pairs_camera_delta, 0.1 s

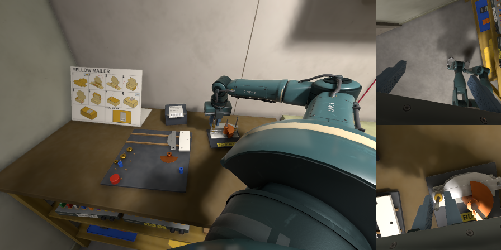R 126 -9 708, -1 65 76, 100 -3 4, 21. L -559 202 -36, 0 80 60, 67 -45 59, 110. Base. Head -48 37. Camera 499, 0 -80 -60

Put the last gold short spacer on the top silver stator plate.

R: position x=-2 y=-31 z=-25 grip=+8 | L: position x=+0 y=+0 z=+0 | base forward=+0 left=+0 turn_left=+0.0
